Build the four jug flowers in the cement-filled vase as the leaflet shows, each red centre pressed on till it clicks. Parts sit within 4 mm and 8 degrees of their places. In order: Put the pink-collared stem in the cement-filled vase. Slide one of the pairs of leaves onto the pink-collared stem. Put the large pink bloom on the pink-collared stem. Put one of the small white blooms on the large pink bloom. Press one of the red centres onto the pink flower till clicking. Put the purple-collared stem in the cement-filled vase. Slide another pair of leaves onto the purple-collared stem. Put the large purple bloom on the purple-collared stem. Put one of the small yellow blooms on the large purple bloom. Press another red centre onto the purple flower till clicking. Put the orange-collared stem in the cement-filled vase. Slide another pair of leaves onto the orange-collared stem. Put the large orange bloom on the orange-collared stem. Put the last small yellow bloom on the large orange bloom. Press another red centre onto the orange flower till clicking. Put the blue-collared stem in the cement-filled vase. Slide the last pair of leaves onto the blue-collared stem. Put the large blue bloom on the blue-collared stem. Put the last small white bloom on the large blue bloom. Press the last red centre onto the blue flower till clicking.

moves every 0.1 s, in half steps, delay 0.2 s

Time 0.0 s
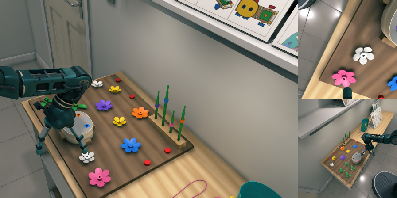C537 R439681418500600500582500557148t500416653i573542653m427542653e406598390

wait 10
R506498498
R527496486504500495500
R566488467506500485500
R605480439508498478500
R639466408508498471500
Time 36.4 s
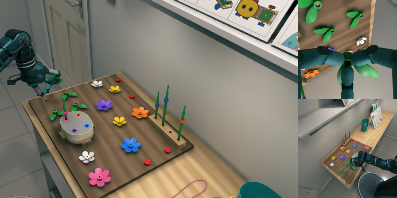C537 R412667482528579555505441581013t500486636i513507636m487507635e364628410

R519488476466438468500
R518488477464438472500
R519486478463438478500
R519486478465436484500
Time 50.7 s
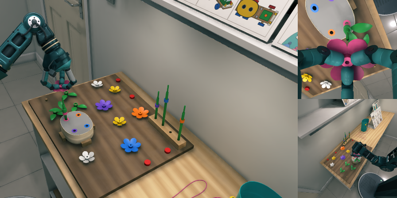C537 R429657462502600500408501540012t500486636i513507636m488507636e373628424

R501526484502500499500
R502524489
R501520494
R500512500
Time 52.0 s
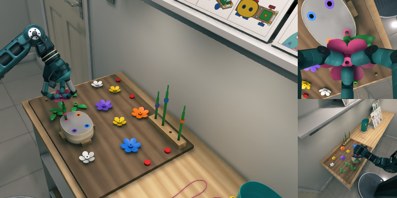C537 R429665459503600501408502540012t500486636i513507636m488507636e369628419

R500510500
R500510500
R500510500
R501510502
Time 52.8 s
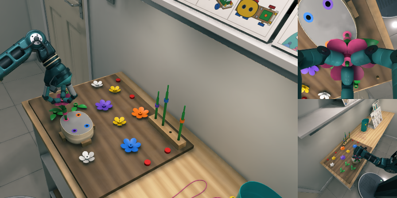C537 R429670459503600501408502540012t500486636i513507636m488507636e368628418

R500510500
R500510500
R500510500
hold
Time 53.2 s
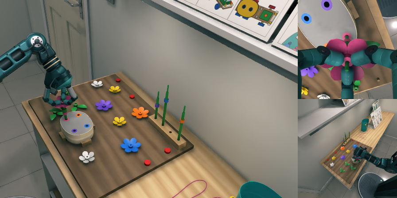C537 R429672459503600501408502540012t500486636i513507636m488507636e368628418

hold
R500500500i491494494m510495493
Rm510495493
Rm510495493
Rm510495493
hold
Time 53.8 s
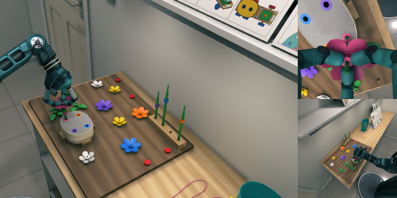C537 R429673459503600501408502540012t500486636i513507636m488507636e368628418

hold
R500498500t500503498i495497497m505497496
R502496499t500500499i499500500m501500500
R502496499t500499500i501500500m499500500
R500492500t500498500i502501500m498501500
R498478501t500497500i502501500m497501500
R498462501i502501500
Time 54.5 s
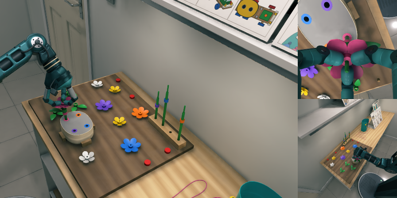C537 R429673459503600501408502540013t500485636i513507636m487507636e368628418

R500458500
R500462500i501501500
R499478498
Rt500500501
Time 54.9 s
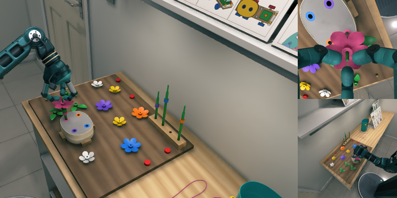C537 R429666459503600501408503540018t500482636i515509636m485509636e369628419

hold
R500500500
R502498499
R507488492
R514482482
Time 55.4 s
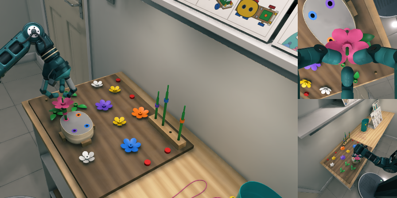C537 R429663459503600501408502540019t500482637i516509636m485509636e370628419

R528502461500502500500
R542526443500504500500
R548544434501508502500
R548552431500508503500
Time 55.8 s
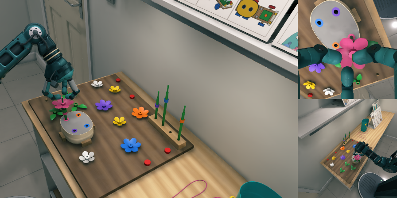C537 R433662453503600501409502541019t500482637i516509636m485509636e370628419

R548554431498508501500
R549554433497508500500
R549556433497508500500
R549556433500508500500
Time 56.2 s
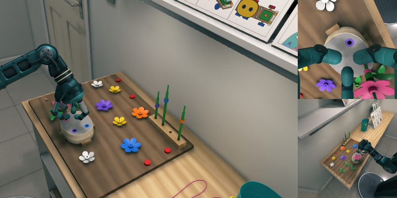C537 R444673438501600501411500546019t500482637i516509636m485509636e369628418

R546554438500508500500
R539552445499506498500
R526544465
R512534483
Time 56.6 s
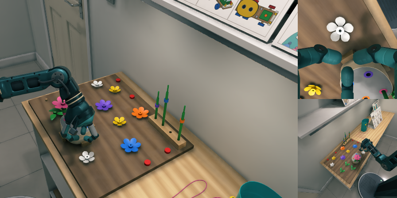C537 R454685425499600501414499551019t500482637i516509636m485509636e374628419

R504518495
R500506500
hold
hold
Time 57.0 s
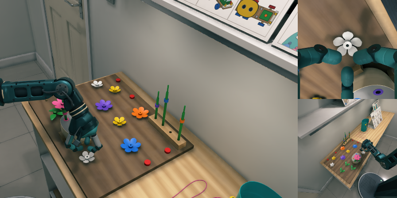C537 R457691421500600500415500552019t500482637i516509636m485509636e376628420

R500520503498504501500
R501542504498506501500
R501556504
R500558503500502500500
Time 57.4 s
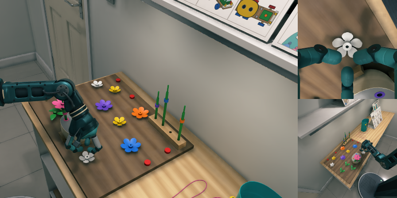C537 R456694421500600500415500553019t500482637i516509636m485509636e377628420

R500546503
R498530501
R497516500
R497508500
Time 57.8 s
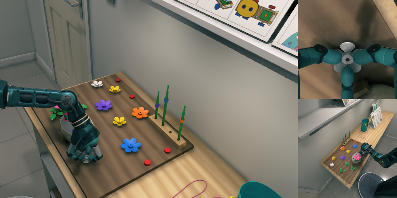C537 R457705422500600500416500555019t500482637i516509636m485509636e380628420

Rm499501501
Rt500498501i502501502
hold
Rt500499501i501501502m500500501
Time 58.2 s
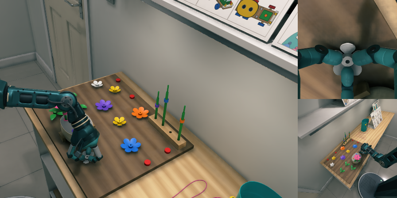C537 R457705422500600499416501555017t500483636i515508635m485509636e380628420

Rt500504501i497498502m503498501
Ri497498501
Rt500504501i497498501m504498500
Rt500504501i500500501m500500499
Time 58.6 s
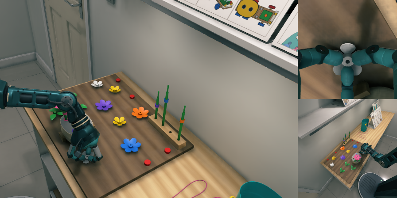C537 R457705422500600499416501555016t500484636i514508636m486508636e380628420

Rt500501499i497498498m504498497
Rt500502498i495497497m505497496
R497496500
R497480500
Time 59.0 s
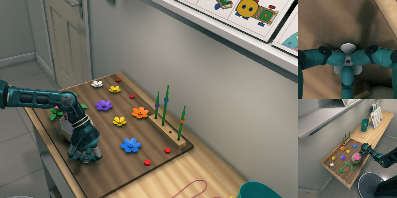C537 R457705422500600499416501555012t500487637i513507637m486508637e380628420

R500466500t500502498i494497496m506497497
R499464498501500502500
R500474500t500503497i493496495m507496496
R500488500t500504497
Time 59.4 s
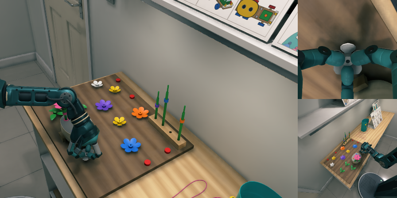C537 R457700422500600500416500555012t500487636i513507637m487508636e379628420

Rt500505497i492495494m508496495
Rt500506496m509495494
Ri491495493
R500486500t500507495i490494492m510495493
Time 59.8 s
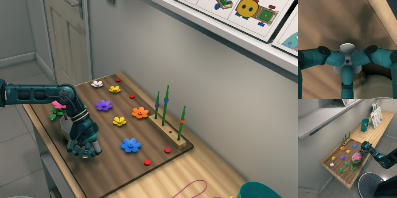C537 R456698422499600500416499555012t500487636i512507636m487507637e378628420

R498466501
R496442505t500508495i489493491m511494492
R493420510
R484410519500492500500
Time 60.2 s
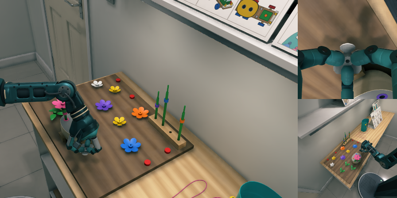C537 R456694422499600500416499555012t500487636i512507636m487507637e378628420

R477412530500482500500
R470428540501474502500t500508494i488493490m512493492
R465444547501470502500
R463458551502468499500
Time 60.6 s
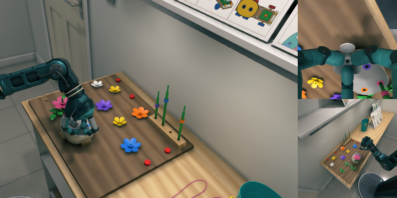C537 R454676426500600500413500549012t500487636i512507636m487507637e374628420

R459468556503466500500
R458474557501466502500
R456474558500466500500
R456474558502466499500
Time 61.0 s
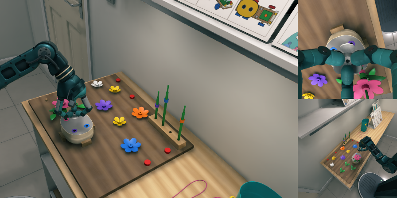C537 R444666439500600501403500524012t500487636i512507636m487507637e369628419

R458476557503468500500
R456476558503470500500
R456474561503472500500
R461476552501480502500
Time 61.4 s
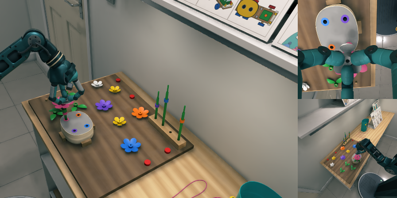C537 R436661449501600501400501503012t500487636i512507636m487507637e366628417

R472482539
R485490524
hold
hold
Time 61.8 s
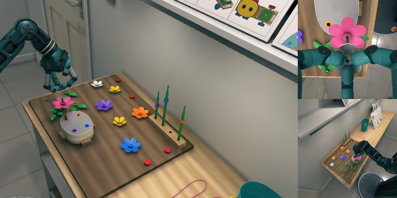C537 R427655461501600502401501488012t500487636i512507636m487507637e367628417

hold
R500500500500498500500
R500506497502498499500
R506520491503498500500
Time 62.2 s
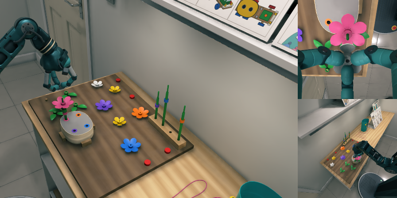C537 R427655461501600502401501488012t500487636i512507636m487507637e368628417

R509532486
R509532488503500500500
R507528492
R503516498
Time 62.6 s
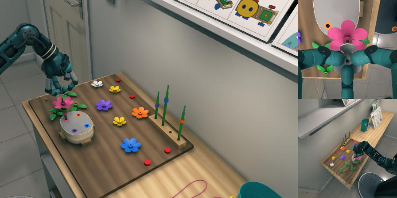C537 R428660460500600503401501487012t500487636i512507636m487507637e366628416

hold
hold
hold
R500502500
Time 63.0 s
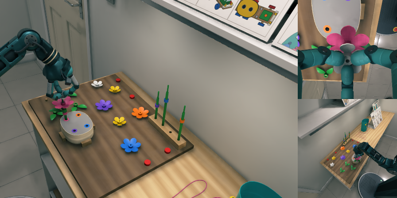C537 R429663459500600504401501487012t500487636i512507636m487507637e364628414

R500506500
R500510500
R500510500
R500510500
R500510500
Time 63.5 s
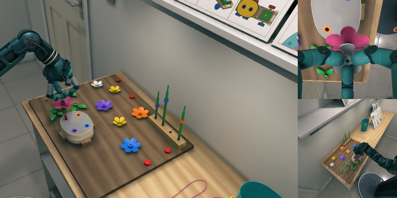C537 R429664459500600504401501487012t500487636i512507636m487507637e364628414

R500510500
R500510500
R500510500
R500510500
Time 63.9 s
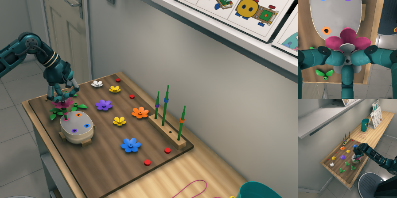C537 R429666459500600504401501487012t500487636i512507636m487507637e363628414

R500510500
R502510499
hold
R500502500
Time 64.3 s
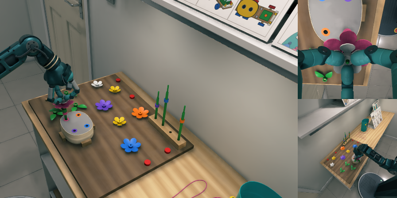C537 R429668459500600504401501487012t500487636i512507636m487507637e363628413

R500500500
hold
Ri488492490
Ri488492490
Ri488492490
Ri488492490
Rt500505496i493495494m507496495
R500498500t500501499i499499499m501499499
R500496500t500499500i501500500m499500500
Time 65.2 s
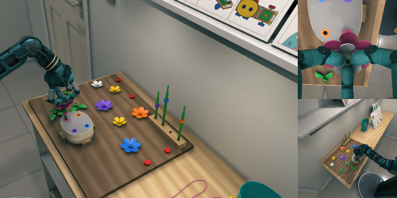C537 R429669459500600504401501487012t500487636i512507636m487507637e363628413

R498494501t500498500i502501500m498501500
R498490501t500497500i502501500m498501500
R500482500t500496500i503502500m497502500
R500474500i502501500
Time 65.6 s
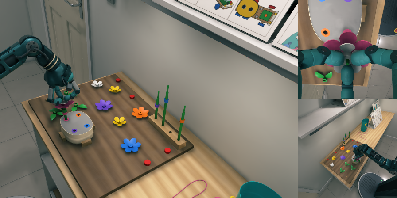C537 R429668459500600504401501487013t500486636i513507636m487508637e363628413

R499472498
R500478500m500500499
R500490500
hold
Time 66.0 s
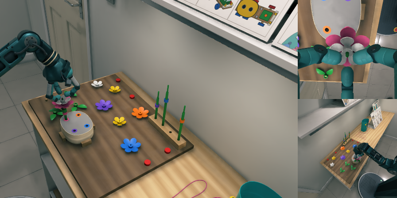C537 R429664459501600504401501487020t500482636i515509636m484509637e364628414

hold
R522494496t500496500i504502500m496502500
R546488491
R572484483499504498500
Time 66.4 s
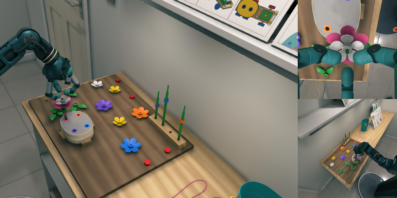C537 R429662459500600504401501487020t500482636i516509636m484509636e364628414

R593480480500506497500
R604476479499510496500
R606474478500512493500
R605474476498514491500
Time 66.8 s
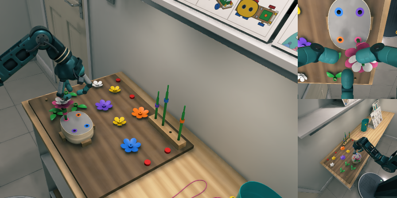C537 R443659456501600504401502490028t500478636i519511636m481511636e373628421

R605474476498514491500
R605474476500514493500
R605476476501514492500
R608476476501514492500
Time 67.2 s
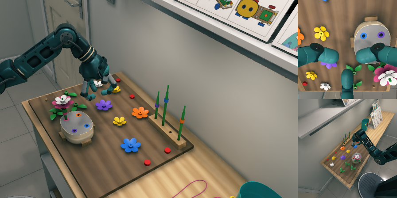C537 R466653451506600503400506499028t500478636i519511636m480511636e390625427

R606476478501514492500
R603474477500514490500
R605474476500514490500
R605474476501514492500
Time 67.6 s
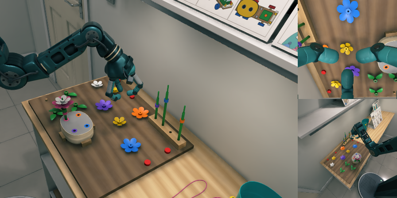C537 R489648446511599503401511510028t500478636i519511636m480511636e407619429

R604476479501514492500
R602476478501510492500
R596478480501506494500
R574482485
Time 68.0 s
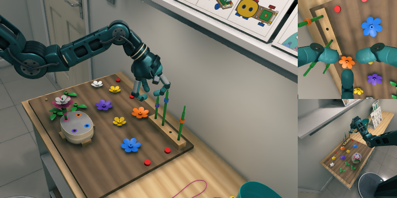C537 R512643440517599502403516520028t500478636i519511636m480511636e424607430

R548488491500502497500
R522494496
hold
hold
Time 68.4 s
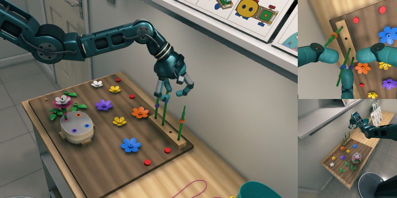C537 R529639437518598502404517523028t500478636i519511636m480511636e436594429

hold
hold
R501506502
R501516502e500516500
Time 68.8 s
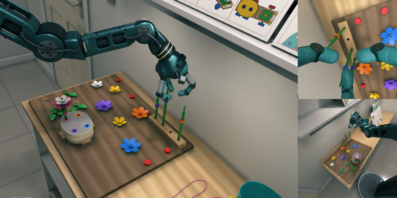C537 R529639437519598502404518523028t500478636i519511636m480511636e437594429

R500526500e500530500
R498536501e500540500
R500544500e500542500
R500552500e500544500
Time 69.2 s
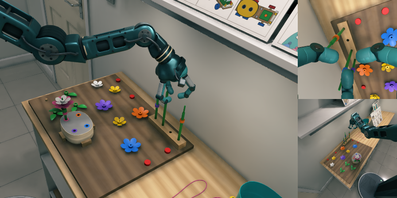C537 R529642437519598502404518523028t500478636i519511636m480511636e437597429

R500554500e499544498
R500546500e500542500
R500542500e500542500
R500540500e500542500
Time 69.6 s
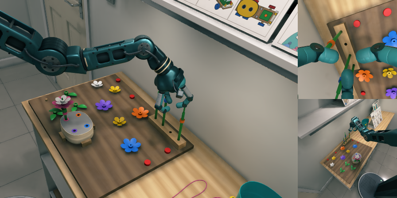C537 R529653437519598502404518523028t500478636i519511636m480511636e437606429

R500540500e500542500
R500540500e500542500
R500538500e500542500
R500540500e500542500
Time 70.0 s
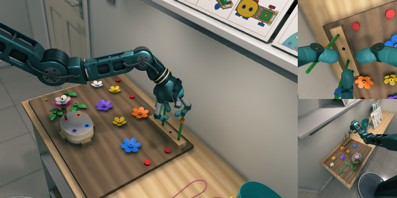C537 R529662437519598502404518523028t500478636i519511636m480511636e437615429

R500542500e500542500
R500544500e500542500
R500542500e500542500
R500540500e500542500
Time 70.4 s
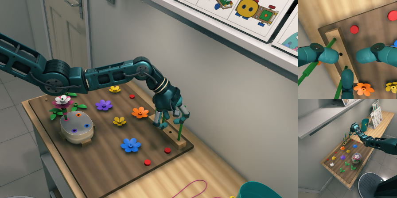C537 R529671437519598502404518523028t500478636i519511636m480511636e437624429

R500540500e500542500
R500540500e500542500
R500540500e500542500
R500542500e500542500
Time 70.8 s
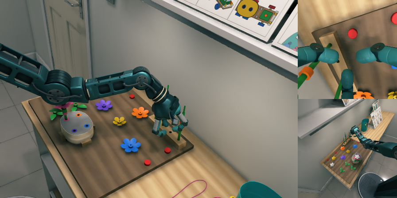C537 R529680437519598502404518523028t500478636i519511636m480511636e437634429

R500540500e500542500
R500532500e500542500
R500520500e500530500
hold
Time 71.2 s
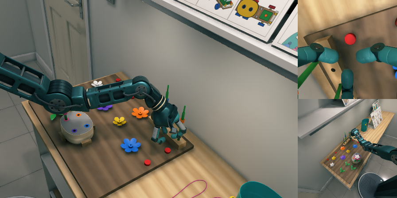C537 R529689437519598502404518523028t500478636i519511636m480511636e437643429

hold
hold
hold
R502522499
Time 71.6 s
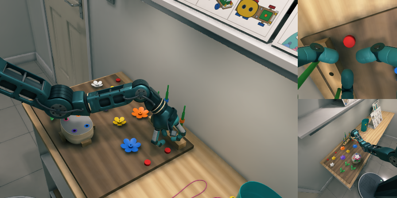C537 R530691437519598502404518523028t500478636i519511636m480511636e437646429

R503542498
R505554496
R509556498
R508546501
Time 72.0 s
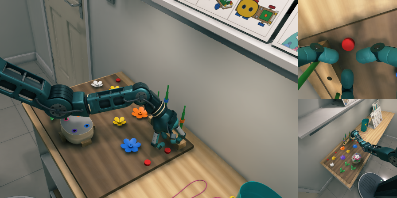C537 R530695436519598502404518523028t500478636i519511636m480511636e437646429

R506532501
R503516500
R502504499499500498500
R500500500
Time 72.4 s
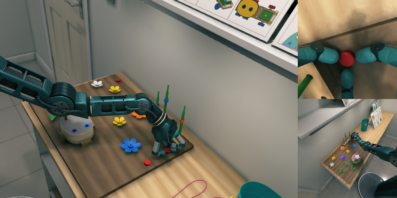C537 R531706436519598502404518523028t500478636i519511636m480511636e439644429

hold
hold
hold
Rt500505500i496498500m504498500
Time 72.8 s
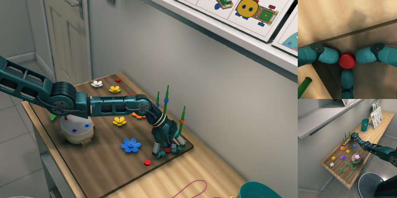C537 R532706436520598502405519523028t500478636i519511636m480511636e439644429

hold
Rt500505500i496498500m504498500
Rt500503500i496497500m504498500
Rt500501498i496497497m504498497
Rt500507495i488493491m512493491
Rt500513490i482489484m518489484
